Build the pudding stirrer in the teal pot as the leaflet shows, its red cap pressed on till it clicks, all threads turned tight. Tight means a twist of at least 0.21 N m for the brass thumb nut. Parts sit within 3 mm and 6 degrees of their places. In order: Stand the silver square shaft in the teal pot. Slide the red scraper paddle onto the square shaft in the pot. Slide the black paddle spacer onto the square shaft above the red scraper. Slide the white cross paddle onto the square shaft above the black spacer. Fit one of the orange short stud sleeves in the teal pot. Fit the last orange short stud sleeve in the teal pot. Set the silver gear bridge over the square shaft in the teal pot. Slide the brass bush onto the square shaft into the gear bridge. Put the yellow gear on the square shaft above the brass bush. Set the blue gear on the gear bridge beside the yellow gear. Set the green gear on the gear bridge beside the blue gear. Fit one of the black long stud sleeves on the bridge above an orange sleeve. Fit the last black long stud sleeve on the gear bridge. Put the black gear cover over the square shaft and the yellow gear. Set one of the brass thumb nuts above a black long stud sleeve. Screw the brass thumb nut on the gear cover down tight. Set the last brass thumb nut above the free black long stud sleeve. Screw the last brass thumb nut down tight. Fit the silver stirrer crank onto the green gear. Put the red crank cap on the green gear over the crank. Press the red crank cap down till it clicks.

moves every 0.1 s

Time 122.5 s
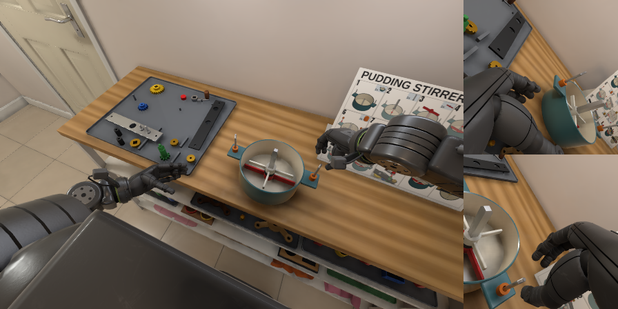C554 R558600317499600503490497599033t513517604i520562606m505562606r492533556l482533550e620559246 L467615312599503488490464407081t513510603i518411604m503410605r489410602l476412586e418607220

B499508497
R499499499 B498514495
R498499500500500500500 B496519493
B495524491
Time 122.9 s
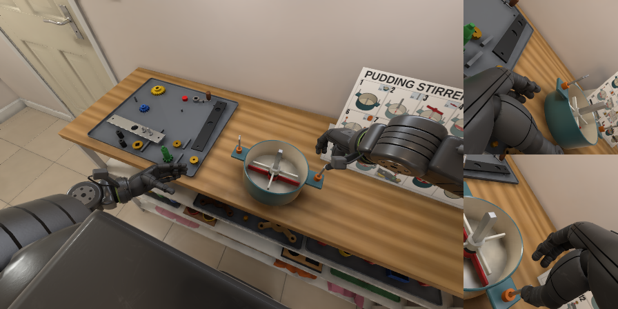C554 R558600317498600503490497599033t513517604i520562606m505562606r492533556l482533550e621559246 L466614312599503488490464407081t513510603i518411604m503410605r489410602l476412586e418607219

R498499499 B494530489
B493536487
B492540485
B492545483
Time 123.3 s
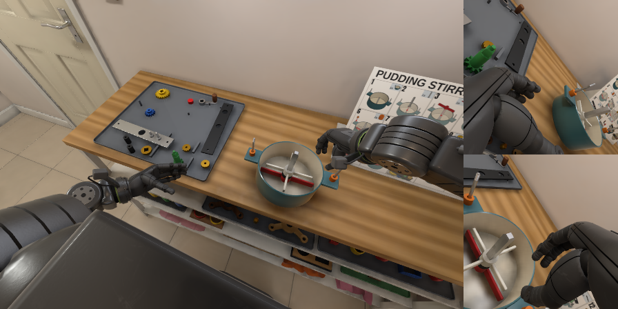C554 R558600317498600503490497599033t513517604i520562606m505562606r492533556l482533550e622559246 L467614312599503488490464407081t513510603i518411604m503410605r489410602l476412586e420607219

B491549482
B491554480
B490557479
B489561477
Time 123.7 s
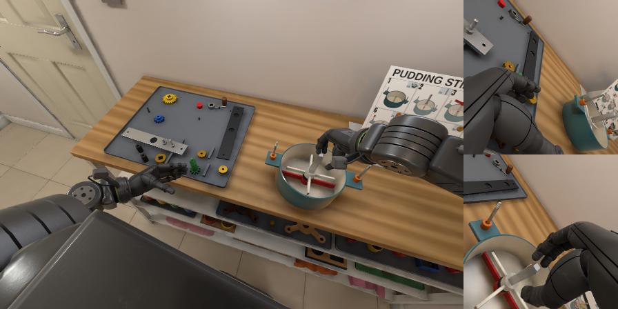C554 R558600318498600503490497599033t513517604i520562606m505562606r492533556l482533550e623559246 L467614312599503488490464407081t513510603i518411604m503410605r489410602l476412586e420607219

B488564476
B488567475
B488569475
B488570474
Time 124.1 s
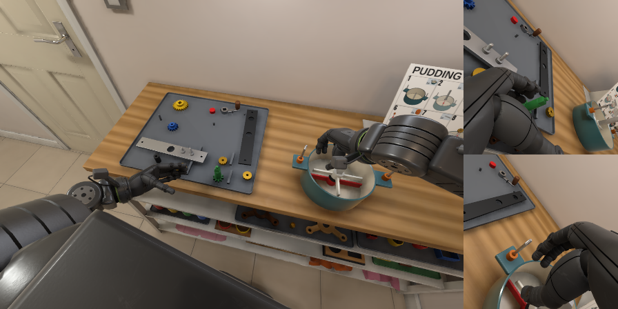C554 R558600318498600503490497599033t513517604i520562606m505562606r492533556l482533550e624559246 L467614312599503488490464407081t513510603i518411604m503410605r489410602l476412586e421607219

B487572473
B487573473
B487574473
B487574473
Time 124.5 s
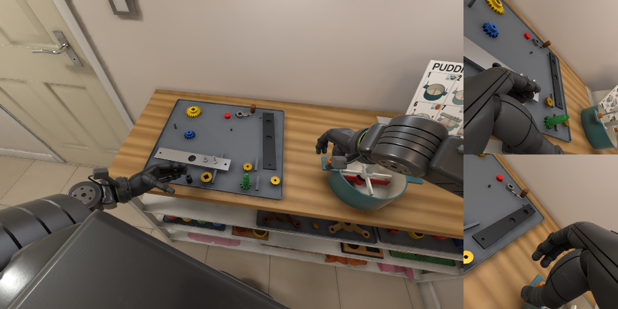C554 R558600318498600503490497599033t513517604i520562606m505562606r492533556l482533550e624559246 L467614312599503488490464407081t513510603i518411604m503410605r489410602l476412586e422607219

B487574473
B488573473
B488571473
B488569474
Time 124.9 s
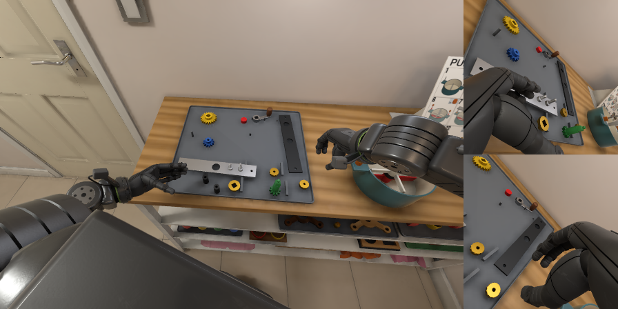C554 R558600318499600503490497599033t513517604i520562606m505562606r492533556l482533550e624559246 L467615312599503488490464407081t513510603i518411604m503410605r489410602l476412586e422607218

B488568475
B488565476
B489562477
B489559478
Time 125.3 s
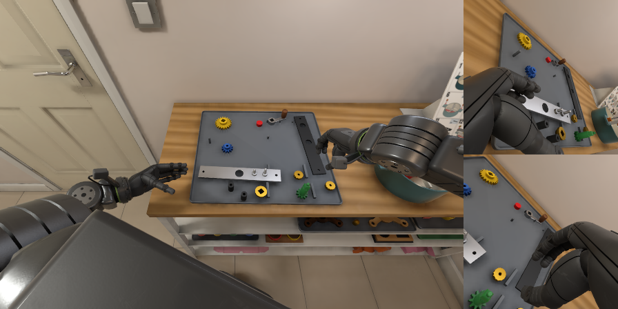C554 R558600318499600503490497599033t513517604i520562606m505562606r492533556l482533550e624559246 L467615312599503488490464407081t513510603i518411604m503410605r489410602l476412586e421607219

B490556479
B491551481
B492547483
B492542485
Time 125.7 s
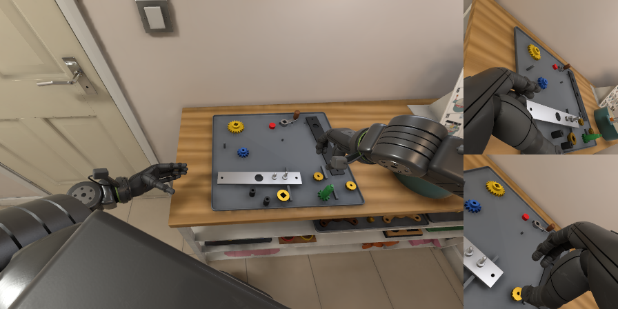C554 R558600317499600503490497599033t513517604i520562606m505562606r492533556l482533550e623559246 L467615312599503488490464407081t513510603i518411604m503410605r489410602l476412586e420607219

B493538486
B494532488
B495527490
B495522492
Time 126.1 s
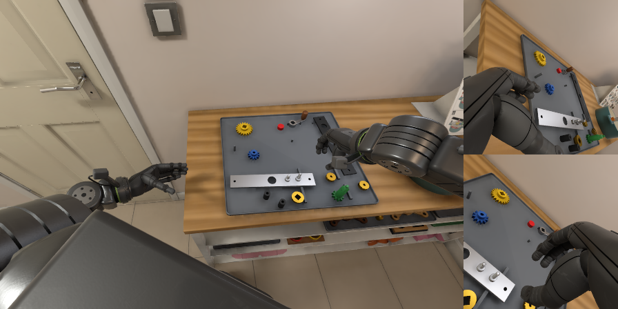C554 R558600317499600503490497599033t513517604i520562606m505562606r492533556l482533550e621559245 L467615312599503488490464407081t513510603i518411604m503410605r489410602l476412586e418607220

B496516494
B498510496
B499505498
hold
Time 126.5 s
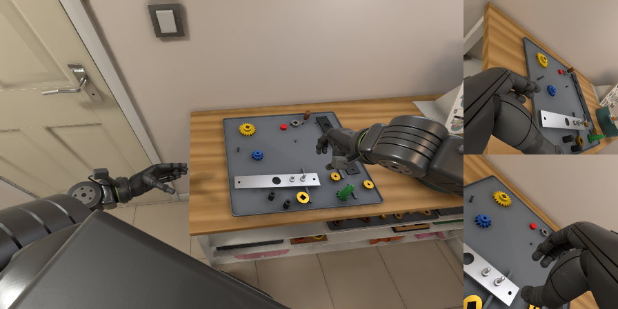C554 R558600317499600503490497599033t513517604i520562606m505562606r492533556l482533550e621559245 L467615312599503488490464407081t513510603i518411604m503410605r489410602l476412586e418607220

hold
hold
hold
hold
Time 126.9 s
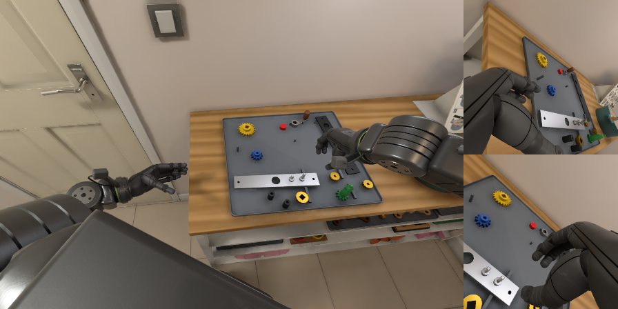C554 R558600317498600503490497599033t513517604i520562606m505562606r492533556l482533550e620559245 L467615312599503488490464407081t513510603i518411604m503410605r489410602l476412586e418607220

hold
hold
R490499503500501499500t500499500i500501500m500501500
R479501507499502498500t500493500i500507500m500507500e487495525
R470512511499503497500t500488500i500512500m500511500e481495534
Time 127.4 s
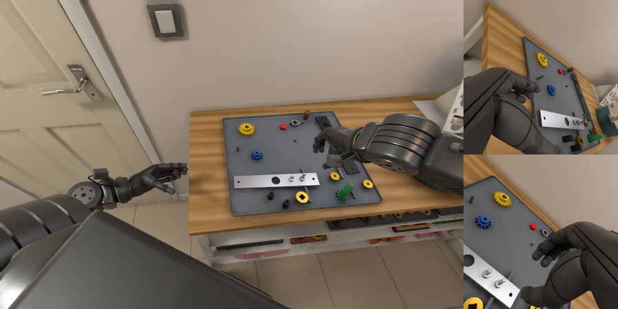C554 R555600319499600503491497600037t513515604i520564606m505564606r492533556l482533550e618559249 L467614312599503488490464407081t513510603i518411604m503410605r489410602l476412586e417607220

R467525512499503497500t500490500e476496537
R469538512499503497500e475504534
R473547509e475515528
R475551508500502498500e476523523
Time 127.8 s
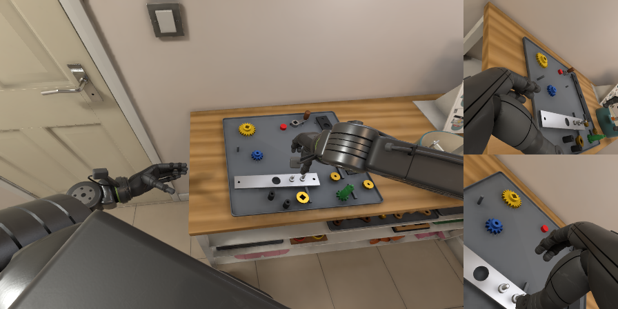C554 R545611323503600501494500600056t513505604i520573606m505573606r492533556l482533550e611559260 L467614312599503488490464407081t513510603i518411604m503410605r489410602l476412586e418607220

R478551507
R483546505500501499500
R489539503
R495525500
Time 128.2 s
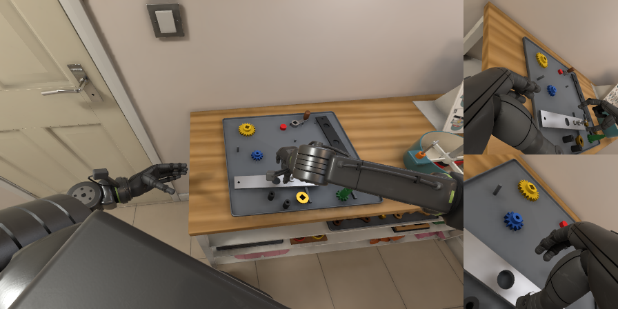C554 R538628325504600500495500600056t513505604i520574606m505573606r492533556l482533550e603569265 L467615312599503488490464407081t513510603i518411604m503410605r489410602l476412586e418607220

R499512499
hold
hold
hold
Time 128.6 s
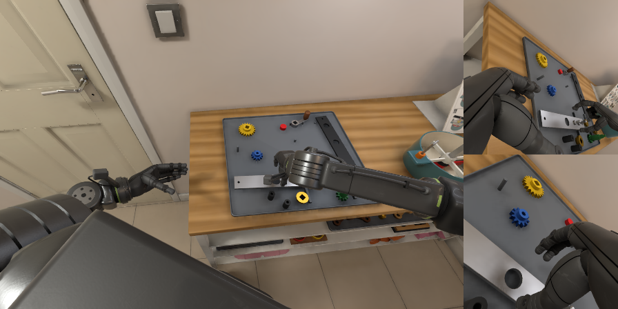C554 R538631325504600500495500600056t513505604i520574606m505573606r492533556l482533550e602571265 L467615312599503488490464407081t513510603i518411604m503410605r489410602l476412586e418607220

R500505498500501500500
R500512498500502500500
R500519498
R500522498e496509500
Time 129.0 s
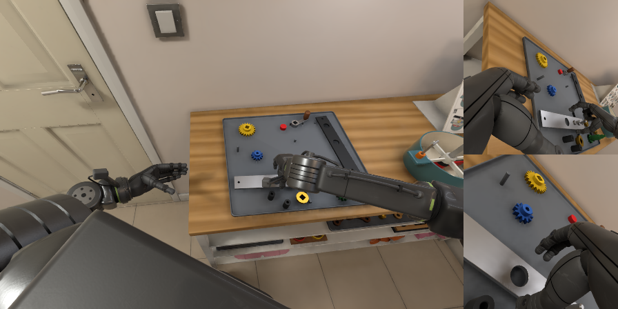C554 R538635325504600500497500600056t513505604i520574606m505573606r492533556l482533550e602573265 L467615312599503488490464407081t513510603i518411604m503410605r489410602l476412586e418607220

R500520498500501500500e496509500
R500517498
R501511499
R501506499
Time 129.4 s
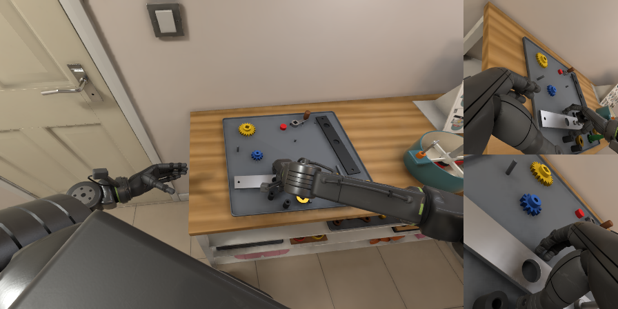C554 R538641325504600500498500600056t513505604i520574606m505573606r492533556l482533550e601576265 L467614312599503488490464407081t513510603i518411604m503410605r489410602l476412586e418607220

R500502499
hold
hold
Rt500506500i500497500m500495500
hold
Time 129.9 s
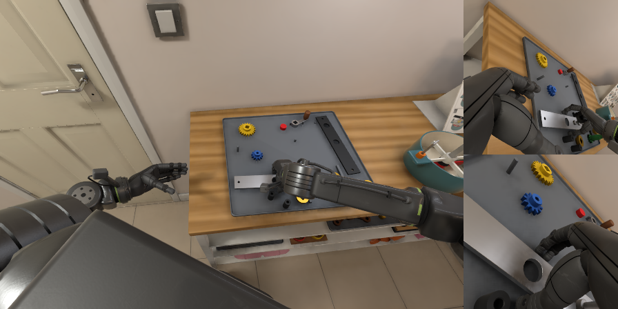C554 R538641325504600500498500600051t513508604i520572606m505570606r492533556l482533550e600576265 L467614312599503488490464407081t513510603i518411604m503410605r489410602l476412586e418607220

Rt500506500i500497500m500495500
Rt500505500i500496500m500495500
Rt500504500m500495500
Rt500504500i500496500m500499500
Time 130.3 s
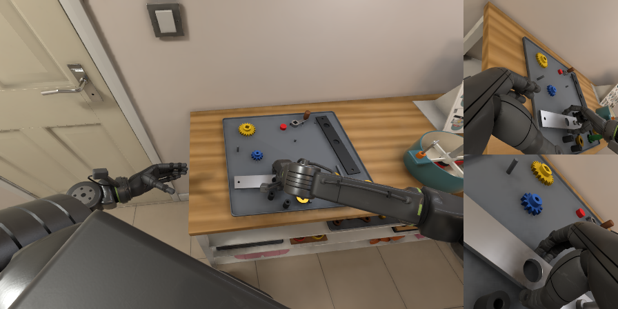C554 R538641325504600500498500600042t513512605i520568606m505567606r492533556l482533550e600576265 L467614312599503488490464407081t513510603i518411604m503410605r489410602l476412586e418607220

Rt500499500i500495499
Ri500494499
Rt500506499i499497499m500495498
Rt501518497i499494499m500491497r500500498l500500498
Rt502528493i499490498m500487496
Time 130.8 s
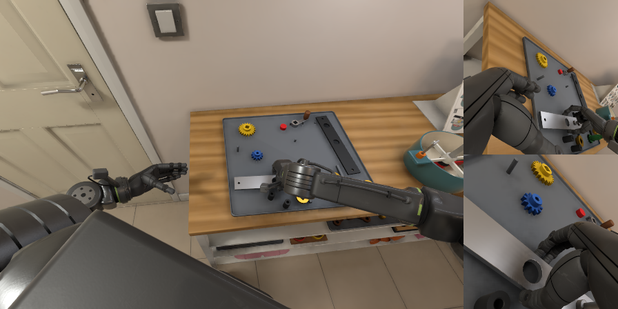C554 R538641325504600500498500600040t512513604i520565605m505565605r492533555l482533549e600576265 L467614312599503488490464407081t513510603i518411604m503410605r489410602l476412586e418607220

Rt503528493i499488498r500500497l501500498
Rt503528493i499487498m500486497l501501498
Rr500500498
R500494499m499486496r500500498l500500498
R500484499t502527492r500500498l500500498
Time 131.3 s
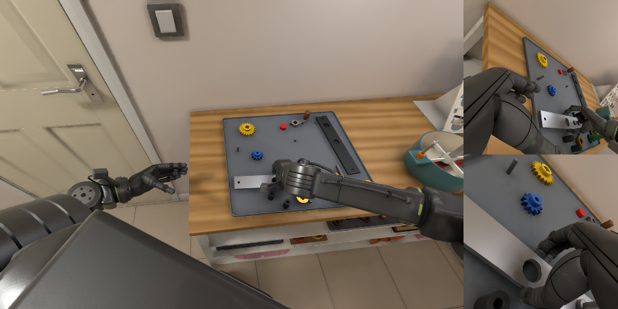C554 R538640325504600500498500600039t513514605i521565605m505565605r492533551l482534546e600576265 L467614312599503488490464407081t513510603i518411604m503410605r489410602l476412586e418607220

R500469500
R499456500500502501500r500500498l500500498e506475505
R498444501500505501500e503464510
R496439502500508501500e500449515
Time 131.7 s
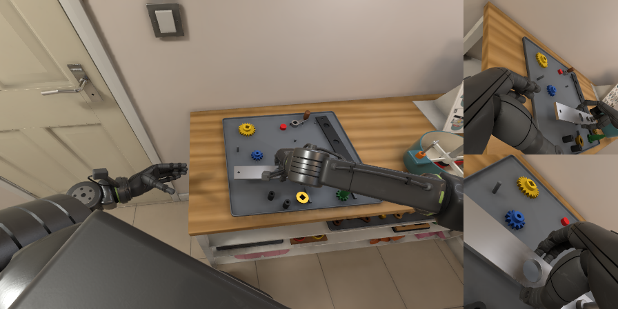C554 R537626325503600500501500600039t513514604i520565605m505565605r492533549l482534544e602569266 L467615312599503488490464407081t513510603i518411604m503410605r489410602l476412586e418607220

R494437503500511501500r500501499l500501499e493436519
R493437503500513501500e488428518 Le499501501
R492442503500516501500e483432515
R493452503500518501500e479443512
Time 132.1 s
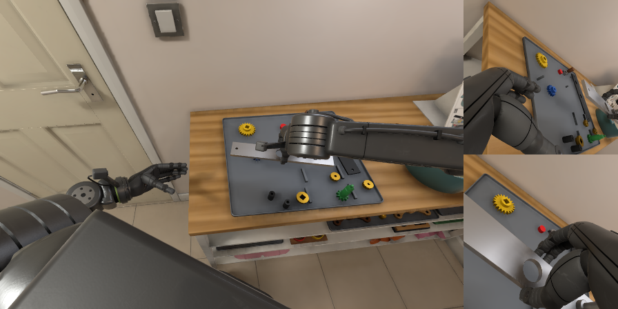C554 R535605327502600500517500599039t513514604i520565605m505565605r492534548l482535543e599547272 L467615312599503488490464407081t513510603i518411604m503410605r489410602l476412586e418607219

R492467504500520501500r500501499e475456512
R492482505501521502500e474470512
R494492504501518501500e478481510
Re486490506
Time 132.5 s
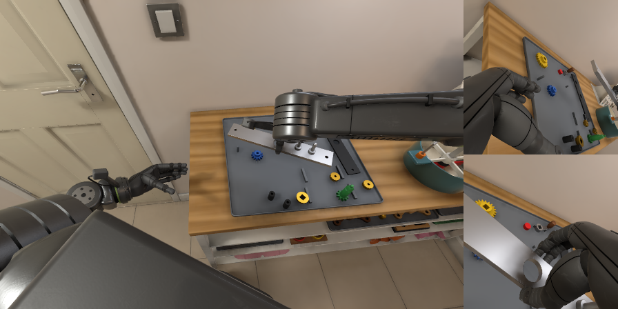C554 R532599329500600500539500592039t513514604i520565605m505565605r492535548l482535543e591535276 L467615312599503488490464407081t513510603i518411604m503410605r489410602l476412586e418607220

hold
hold
Rr499501499
R500499499
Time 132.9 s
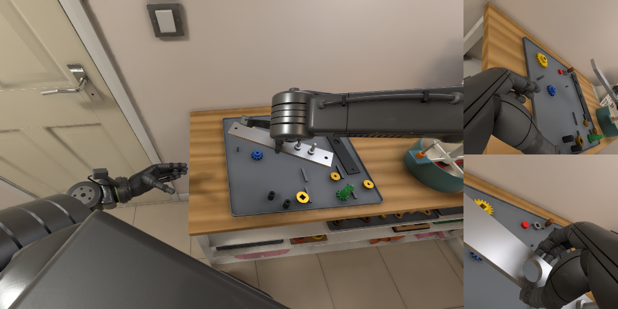C554 R532599329500600500541500591039t513514604i520565605m505565605r491536547l482535543e589533277 L467614312599503488490464407081t513510603i518411604m503410605r489410602l476412586e418607220

B500499501
B501495502
B502489504
B504483506
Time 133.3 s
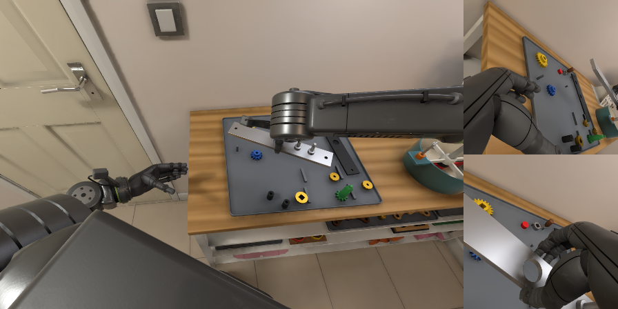C554 R533599329501600500541500591039t513514604i520565605m505565605r491536547l482535543e590533276 L467614311599503488490464407081t513510603i518411604m503410605r489410602l476412586e418607220

B505477508
B506471510
B507466513
B509461515
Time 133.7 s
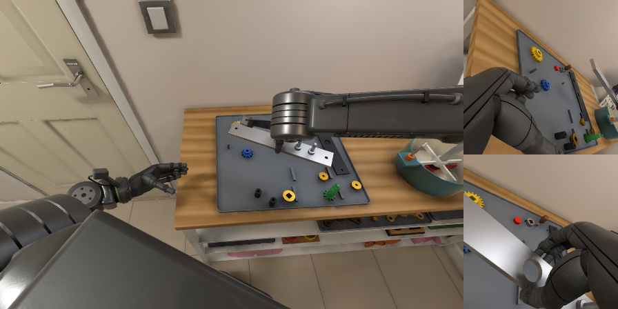C554 R533599329500600500541500591039t513514604i520565605m505565605r491536547l482535543e588533276 L467614311599503488490464407081t513510603i518411604m503410605r489410602l476412586e416607220

B510456516
B511451518
Rt501527493m501485496 B512447520
B513443521
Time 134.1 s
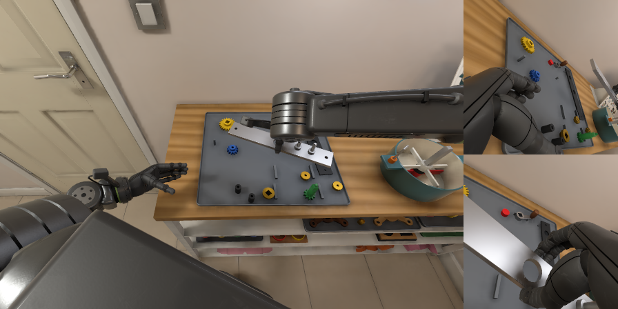C554 R533599329500600500541500591039t513514604i520565605m506565605r491536547l482535543e587534276 L467614312599503488490464407081t513510603i518411604m503410605r489410602l476412586e415607221

B514440522
B514437523
B515434525
B516431526
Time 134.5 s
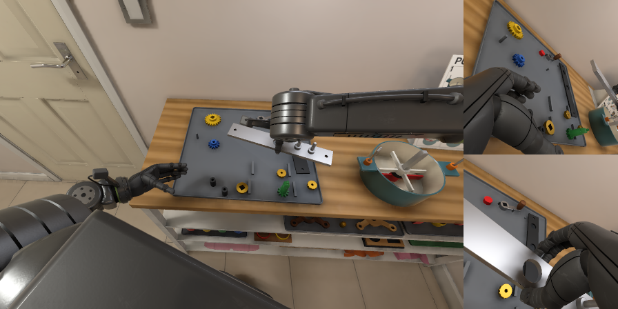C554 R533599329500600500541500591039t512514605i521565605m506565605r491536547l482535543e587534277 L467614312599503488490464407081t513510603i518411604m503410605r489410602l476412586e415607221

B517429527
B517427527
B517426527
B517426527
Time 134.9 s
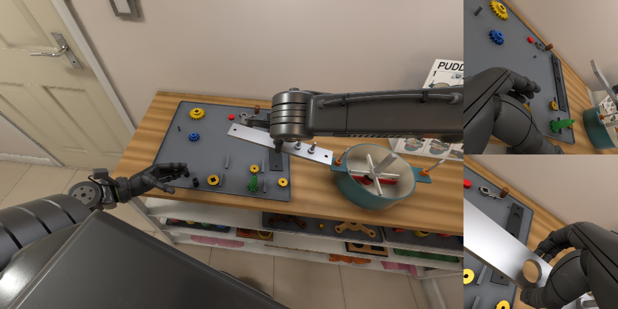C554 R532599329500600500541500591039t512514605i521565605m506565605r491536547l482535543e586534277 L467614312599503488490464407081t513510603i518411604m503410605r489410602l476412586e414607221

B517426527
Rt503528492 B517426528
B517427527
B517428527
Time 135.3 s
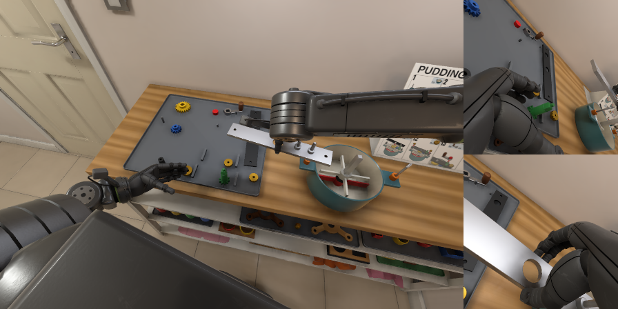C554 R532599329500600500541500591039t512514604i521565605m506565605r491536547l482535543e589534277 L467614312599503488490464407081t513510603i518411604m503410605r489410602l476412586e418607220

B516430526
B515432525
B515435524
B514438523
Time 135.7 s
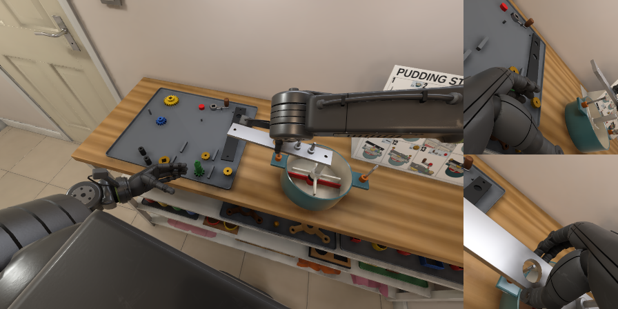C554 R532599329500600500541500591039t512514604i521565605m506565605r491536547l482535543e586534277 L467614312599503488490464407081t513510603i518411604m503410605r489410602l476412586e414607221

Rt504528492m498485495 B513442522
B512445520
B512449519
B511454517
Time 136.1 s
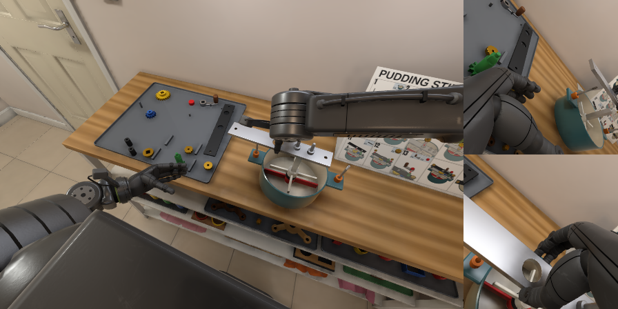C554 R532599329500600500541500591039t514514605i520565605m504565605r491536547l482535543e587534277 L467614312599503488490464407081t513510603i518411604m503410605r489410602l476412586e415607221

B509459515
B508464513
B507469512
B505475510
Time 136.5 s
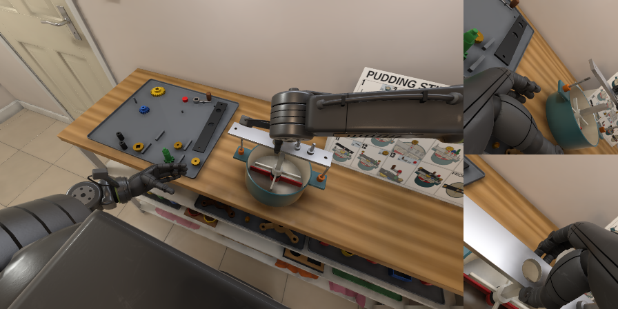C554 R532599329500600500541500591039t514514605i520565605m504565605r491536547l482535543e588533277 L466614312599503488490464407081t513510603i518411604m503410605r489410602l476412586e416607220

B504480507
B503486505
B502492503
hold
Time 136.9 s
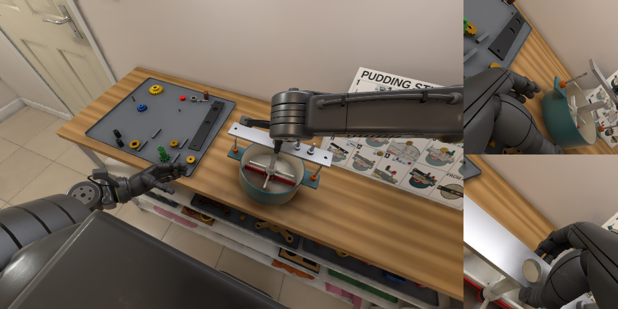C554 R532599329500600500541500591039t514514605i520565605m504565605r491536547l482535543e588533277 L466614312599503488490464407081t513510603i518411604m503410605r489410602l476412586e417607220

hold
Rt501528492m500486496
hold
hold
